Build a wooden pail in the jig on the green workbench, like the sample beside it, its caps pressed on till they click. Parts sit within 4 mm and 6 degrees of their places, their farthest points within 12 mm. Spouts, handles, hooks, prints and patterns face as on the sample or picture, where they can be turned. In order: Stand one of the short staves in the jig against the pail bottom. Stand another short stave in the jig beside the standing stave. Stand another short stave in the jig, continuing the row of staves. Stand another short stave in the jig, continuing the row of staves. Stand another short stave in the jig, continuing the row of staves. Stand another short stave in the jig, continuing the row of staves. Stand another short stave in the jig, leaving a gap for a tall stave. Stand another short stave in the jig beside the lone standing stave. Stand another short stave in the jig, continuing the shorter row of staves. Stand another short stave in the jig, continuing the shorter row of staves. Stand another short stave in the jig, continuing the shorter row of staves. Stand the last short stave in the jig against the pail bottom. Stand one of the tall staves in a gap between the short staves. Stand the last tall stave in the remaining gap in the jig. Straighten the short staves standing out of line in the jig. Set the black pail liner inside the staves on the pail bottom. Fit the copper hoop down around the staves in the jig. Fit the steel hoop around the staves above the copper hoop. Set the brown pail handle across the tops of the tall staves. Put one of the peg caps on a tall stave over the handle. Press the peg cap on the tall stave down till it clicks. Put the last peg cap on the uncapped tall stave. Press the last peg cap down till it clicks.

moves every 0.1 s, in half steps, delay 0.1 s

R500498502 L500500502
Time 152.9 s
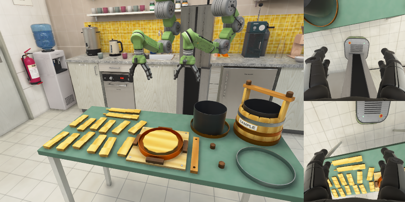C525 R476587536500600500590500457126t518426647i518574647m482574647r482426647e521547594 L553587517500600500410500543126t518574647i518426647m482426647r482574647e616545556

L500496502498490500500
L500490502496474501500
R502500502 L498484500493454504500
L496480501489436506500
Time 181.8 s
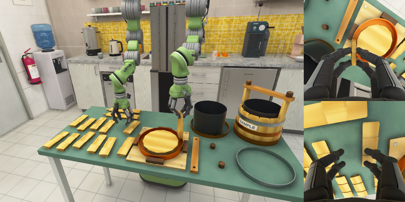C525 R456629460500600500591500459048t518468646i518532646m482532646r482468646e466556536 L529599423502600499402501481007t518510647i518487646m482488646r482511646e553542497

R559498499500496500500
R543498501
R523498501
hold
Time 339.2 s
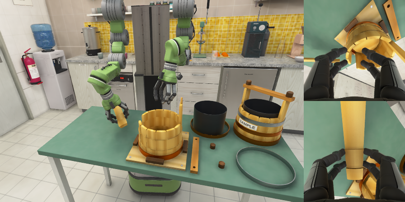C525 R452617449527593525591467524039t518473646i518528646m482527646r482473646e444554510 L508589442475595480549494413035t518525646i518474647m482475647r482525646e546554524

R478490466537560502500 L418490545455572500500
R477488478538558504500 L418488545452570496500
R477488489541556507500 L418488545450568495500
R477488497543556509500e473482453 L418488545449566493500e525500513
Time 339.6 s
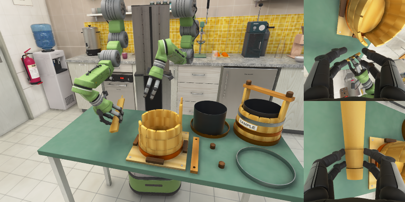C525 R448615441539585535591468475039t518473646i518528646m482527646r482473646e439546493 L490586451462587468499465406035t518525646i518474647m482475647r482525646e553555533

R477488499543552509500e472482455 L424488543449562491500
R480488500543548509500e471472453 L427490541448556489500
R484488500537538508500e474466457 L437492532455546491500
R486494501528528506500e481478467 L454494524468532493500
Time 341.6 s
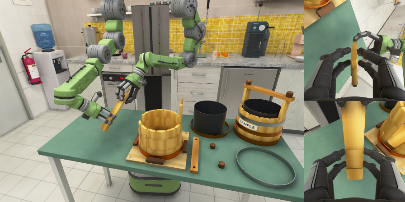C525 R441611440553571547566500425039t518473646i518528646m482527646r482473646e430537479 L458593454446570453446429455014t518515646i518485647m482485647r482517646e555559527

Lt500496500i500506500m500505500r500496500
Lt500501500i500501500m500501500r500496501
Lt500499500i500503499m500502499r500499500
Lt500495498i500507497m500507497r500495498
Lt500491497i500513495m500512495r500490495
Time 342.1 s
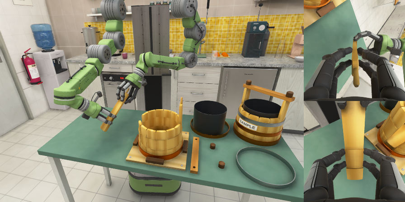C525 R441611440553571547566500425039t518473646i518528646m482527646r482473646e430537479 L458593454446570453446429455010t518514647i518488647m482488647r482514647e555559527

Lt500490496i500515493m500514494r500487494
hold
Rt500506498i500491497m500491498r500509498 Li500514494
Rt500502499i500497499m500497499r500503499
Rt500499500i500501500m500501500r500499500
Rt500499500i500501500m500501500r500499500
Rt500498500i500502500m500502500r500498500
Rt500498500i500502500m500502500r500498500
Rt500497500i500503500m500503500r500498500
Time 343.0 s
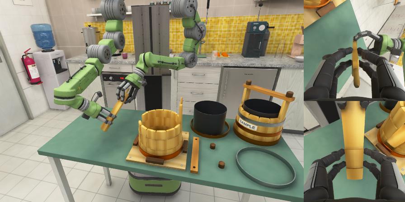C525 R441611440553571547566500425043t518470646i518530646m482529646r482470646e430537479 L458593454446570453446429455007t518512647i518489647m482489646r482513646e555559527

Rt500498500i500502500m500502500
R500496502t500499500m500501500 L503498503
R493488495r500499500 L515498511
R485478487m500501500 L524496517502502498500
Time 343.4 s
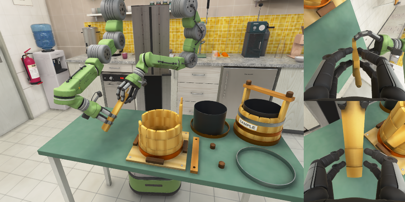C525 R441611440553571547566500425047t518468646i518532646m482531646r482469646e430537479 L458593455446570453446429455007t518512647i518489647m482489646r482513646e555559527

R472466477498500502500r500499500 L524494505501508487500
R463462471495500507500t500499500i500501500r500499500 L519490485501518477500
R451470464488500513500 L516486462502530463500
R444482461482500520500 L515480446504540452500
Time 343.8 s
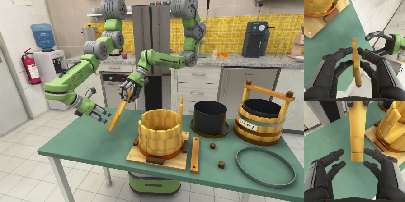C525 R435604435551573545566500425048t518468646i518532646m482532646r482468646e428532475 L463592454451577459434436459007t518512647i518489647m482489646r482513646e555558527

R435490457475500528500 L514476435507548447500
R428492452472500533500 L518476433511552446500
R423492449471500535500 L519474430513556448500
R421492448469500536500 L518474433518558451500
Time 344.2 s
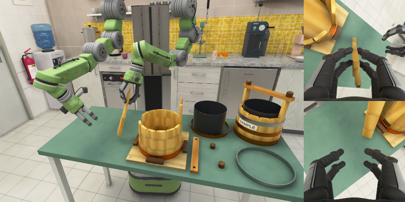C525 R420603424535589531566500425049t518467646i518532646m482532646r482468646e426534476 L467588440472593477406468485007t518512647i518489647m482489646r482513646e537553512

R423494449469500536500 L517476439520554459500
R426494453470500533500 L519482449519548467500
R436494459474500530500 L531490463515536476500
R450494466477500526500 L541496474509522486500
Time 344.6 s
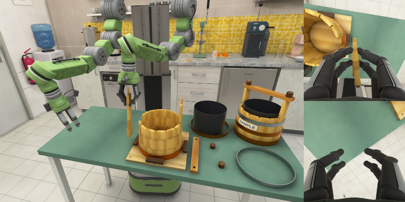C525 R402602413512599511566500425049t518467646i518532646m482532646r482468646e425539477 L471584428494600497402495519007t518512647i518489647m482489646r482513646e522539491

R466494477484500520500 L546502486
R479494488488500513500 L543504491
R490496494493500508500 L528502496500500500500
hold
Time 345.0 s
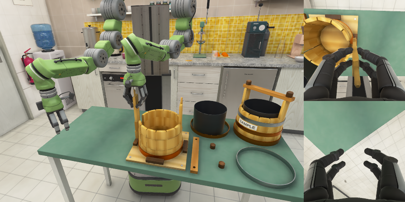C525 R395601407501600500566500424049t518467646i518532646m482532646r482468646e425542478 L480585424498600500403498525007t518512647i518489647m482489646r482513646e523536488

hold
hold
hold
R503496503 L503498503
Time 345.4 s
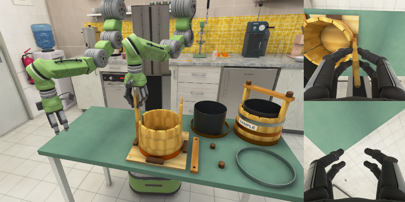C525 R395602407500600500566500424049t518467646i518532646m482532646r482468646e425542478 L480585424499600501403499525007t518512647i518489647m482489646r482513646e523535488

R505496505 Lt500490496i500513495m500512496
R505496505
hold
hold
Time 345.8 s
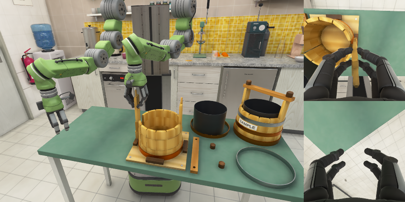C525 R395602408500600500566500424049t518467646i518532646m482532646r482468646e426542479 L480585424499600500403499525007t518512646i518489647m482489647r482513646e523536488

hold
L512498499499500496500
R503498503 L522500497
L520500498497502497500
L514500499
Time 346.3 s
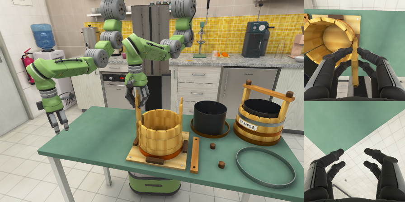C525 R395602407500600500566500424049t518467646i518532646m482532646r482468646e426542479 L482585424500600500403500525007t518512646i518489647m482489647r482513646e524535488

L506502501
L502508502
L500514502
L502518502
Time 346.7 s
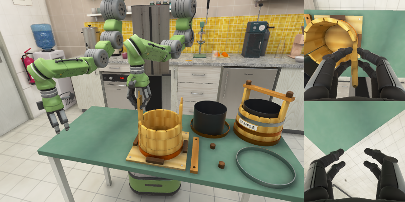C525 R395602408500600500566500424049t518467646i518532646m482532646r482468646e426542479 L483586423501600499404501526007t518512646i518489647m482489647r482513646e524536488

L502518502
L505516503
L503510503
hold
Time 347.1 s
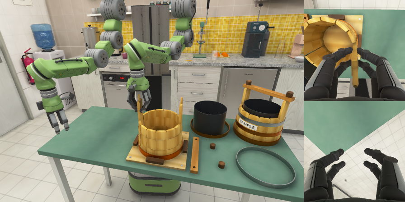C525 R395602408500600500566500424049t518467646i518532646m482532646r482468646e426542479 L483590423501600499404502526007t518512646i518489647m482489647r482513646e524538488

L502500502
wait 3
Lt500495498i500507497m500506497r500494497
Lt500501500i500501500m500501500r500499500
Li500499500m500499500r500501500
Lt500502500i500498500m500498500r500502500
Lt500502500i500498500m500498500r500502500
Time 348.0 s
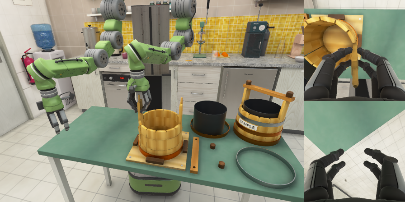C525 R395602408500600500566500424049t518467646i518532646m482532646r482468646e426542479 L483590423501600499404501526010t518513647i518488647m482488647r482514646e524538488

Lt500503500i500497500m500497500r500503500
Lt500508500i500491500m500490500r500508500
Lt500510500i500488499m500488500r500510500
Li500490499r500508500
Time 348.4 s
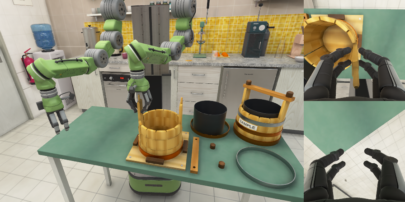C525 R395602408500600500566500424049t518467646i518532646m482532646r482468646e426542479 L483591423501600499404501526020t518519647i518482647m482483647r482519646e524538488

hold
Li500498500
hold
L500496490
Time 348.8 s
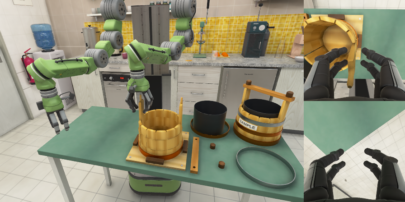C525 R395602408500600500566500424049t518467646i518532646m482532646r482468646e426542479 L483591423501600499404501526034t518525647i518475646m482475647r482525646e524538488

L493494467
L485490440
L478486417500498502500
L487488421500490502500
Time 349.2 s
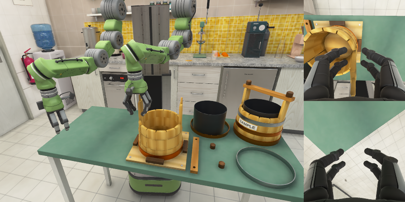C525 R395602408500600500566500424049t518467646i518532646m482532646r482468646e426542479 L481589414501600500403502526034t518525647i518475647m482475647r482525646e521536482

L503496448498474500500
L521504475498454500500
L536506488498434500500
L545508490498422502500
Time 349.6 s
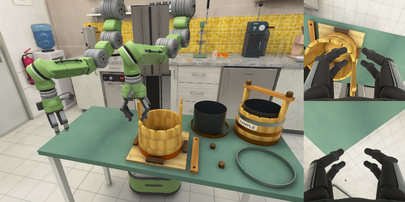C525 R395602407500600500566500424049t518467646i518532646m482532646r482468646e426542479 L482590404501600501400501502034t518525647i518475647m482475647r482525646e518532472

L546514488498416500500
L546516486498416500500
L546514484500414500500
L546514484500414500500
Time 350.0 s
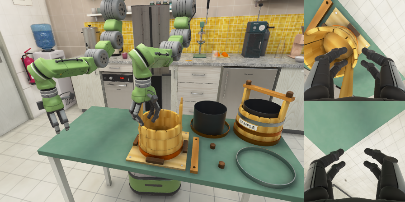C525 R395602408500600500566500424049t518467646i518532646m482532646r482468646e426542479 L491592401500600500417500445034t518525647i518475647m482475647r482525646e522536471

L546512486500414500500
L544512488500416500500
L544512488500420500500
L539510489500430500500
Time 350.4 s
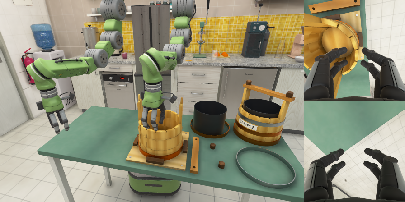C525 R395602408500600500566500424049t518467646i518532646m482532646r482468646e426542479 L500595397500600501465501406034t518525647i518475647m482475647r482525646e526539470

L529508492500448500500
L517504494498468500500
hold
hold
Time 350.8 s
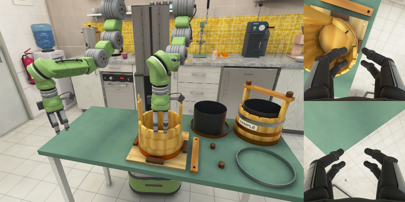C525 R395602408500600500566500424049t518467646i518532646m482532646r482468646e426542479 L505597395499600500497500400034t518525647i518475647m482475647r482525646e529540469

L501498504500500500500
hold
L502506502
L502520502
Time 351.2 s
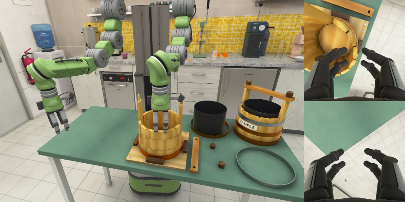C525 R395602408500600500566500424049t518467646i518532646m482532646r482468646e426542479 L505597395500600500498500400034t518525647i518475647m482475647r482525646e529541469

L502530502500500498500
L501532504
L501524504
L501510504
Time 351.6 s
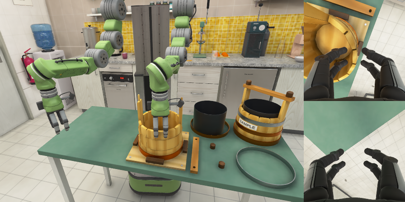C525 R395602408500600500566500424049t518467646i518532646m482532646r482468646e426542479 L505603395501600500498500400034t518525647i518475647m482475647r482525646e528542469

hold
hold
hold
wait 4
Lt500495500i500505500m500506499r500496500
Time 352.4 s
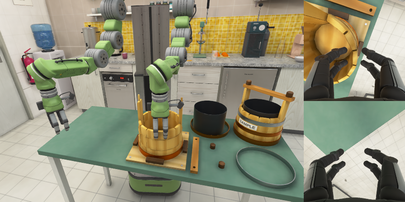C525 R395602408500600500566500424049t518467646i518532646m482532646r482468646e426542479 L505604395501600500498500400034t518525647i518475647m482475647r482525646e528543469

hold
Lt500495500i500505500m500506500r500496500
Lt500495500i500505500m500505500r500496500
Lt500495500i500505500m500505500r500496500
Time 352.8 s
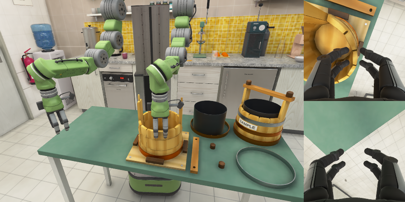C525 R395602408500600500566500424049t518467646i518532646m482532646r482468646e426542479 L505604395501600500498500400024t518520647i518479647m482480647r482521646e528543469

Lt500495500i500505500m500505500r500496500
Lt500495500i500505500m500505500r500496500
Lt500495500i500505500m500505500r500496500
Lt500495500i500505500m500505500r500496500
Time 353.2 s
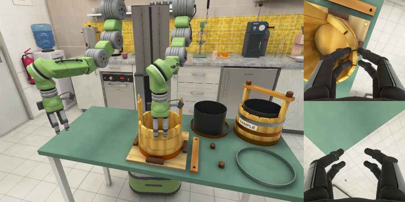C525 R395602408500600500566500424049t518467646i518532646m482532646r482468646e426542479 L505604395501600500498500400013t518514647i518485647m482486647r482517646e528543469

Lt500497500i500505500m500505500r500496500
Lt500500499i500500499m500501500r500495501
Lt500498499i500502499m500502499r500499500
Lt500487495i500516493m500516493r500486494
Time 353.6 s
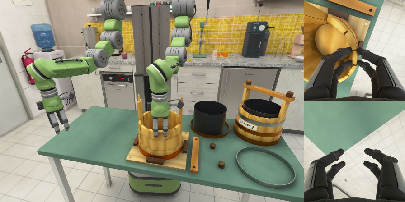C525 R395602408500600500566500424049t518467646i518532646m482532646r482468646e426542479 L505604395501600500498500400010t518513647i518487647m482488647r482514647e528543469

Lt500477489i500531484m500530483r500473484
Lt500471483i500539474m500539474r500463475
Li500538475m500537475r500465477
Lm500536476r500466478
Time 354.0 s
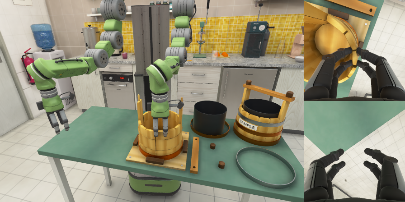C525 R395602408500600500566500424049t518467646i518532646m482532646r482468646e426542479 L505604395501600500498500400006t519510646i518489646m482491646r482511645e528543469

L500496502t500475486i500535479m500533479r500469482
L498496502t500480490i500528485m500526486r500476488
L497496503500500502500
hold
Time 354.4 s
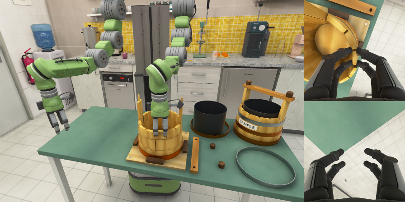C525 R395602408500600500566500424049t518467646i518532646m482532646r482468646e426542479 L505604395501600500498500400006t519510646i518488646m482490646r482511645e528542469

Lm500527485
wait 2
L502498502t500489496i500515494m500514494r500487495
Lt500499500i500501500m500501500r500499500
Lt500501500i500499500m500499500r500501500
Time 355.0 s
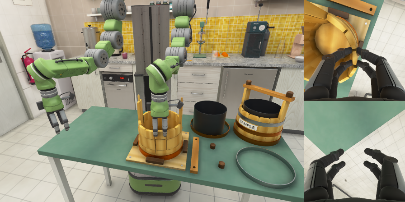C525 R395602408500600500566500424049t518467646i518532646m482532646r482468646e426542479 L505604395500600500498500400007t519511647i518488646m482490646r482512646e528542469

L503498503t500501500i500499500m500499500r500501500
Lt500502499i500499499m500499499r500502499
Lt500502499i500498499m500498499r500502499
Lt500509499i500491499m500490499r500509499
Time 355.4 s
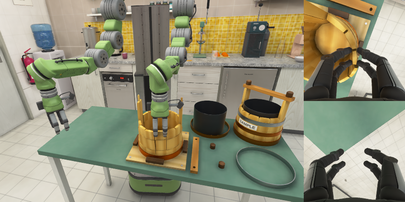C525 R395602408500600500566500424049t518467646i518532646m482532646r482468646e426542479 L505604395500600500498500400011t519514647i518486647m482488647r482514646e528542469

Lt500512500i500489500m500487500r500513500
Lt500510500r500511501
Lr500506501
Lr500500501
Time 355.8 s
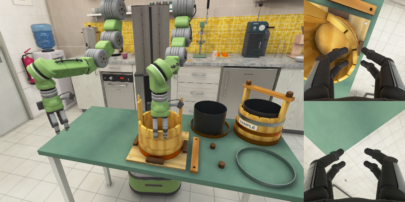C525 R395602408500600500566500424049t518467646i518532646m482532646r482468646e426542479 L505604395500600500498500400033t519525646i518476646m482476646r482526646e528542469

hold
L500500502500504500500r500499500
L493500504500516500500
L482500504500528500500
L473500506498540500500
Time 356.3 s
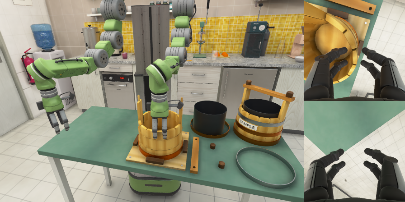C525 R395602408500600500566500424049t518467646i518532646m482532646r482468646e426542479 L504604395500600501493501400034t519525646i518475646m482475646r482525647e528542469

L467500509498546500500
L470500513500544500500
L476498511500536500500
L489498506500520500500
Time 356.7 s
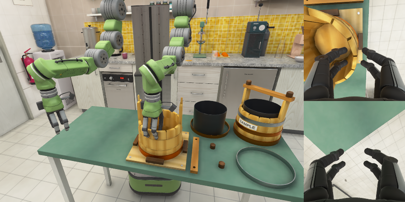C525 R395602408500600500566500424049t518467646i518532646m482532646r482468646e426542479 L498604397500600500463500407034t519525646i518475646m482475646r482525646e525541469

hold
hold
hold
Lt499496500i500504500m500504500r500495500
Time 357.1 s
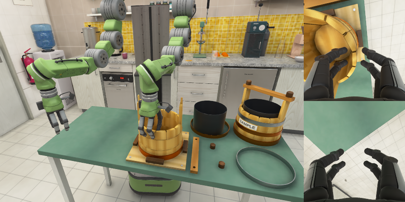C525 R395602408500600500566500424049t518467646i518532646m482532646r482468646e426542479 L496604397500600500455501411034t519525646i518475646m482475646r482525646e524541469

hold
Lt500496500i500504500m500504500
Lt500496500i500504500m500504500r500495500
Lt500496500i500504500m500504500r500495500
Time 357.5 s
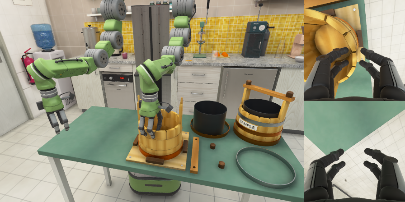C525 R395602408500600500566500424049t518467646i518532646m482532646r482468646e426542479 L496604397500600500455501411027t518522646i518478646m482478646r482521646e524541469

Lt500496500i500504500m500504500r500495500
Lt500496500i500504500m500504500r500495500
Lt500496500i500504500m500504500r500495500
Lt500496500i500504500m500504500r500495500
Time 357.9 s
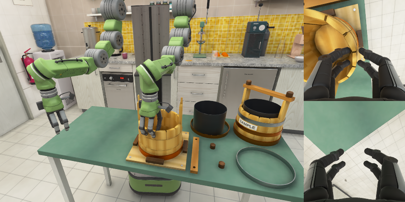C525 R395602408500600500566500424049t518467646i518532646m482532646r482468646e426542479 L496604397500600500455501411018t518517646i518483646m482482646r482516647e524541469

Lt500496500i500504500m500504500r500495500
Lt500496500i500504500m500504500r500495500
Lt500496500i500505500m500502500r500499500
Lt500499500i500501500r500498499
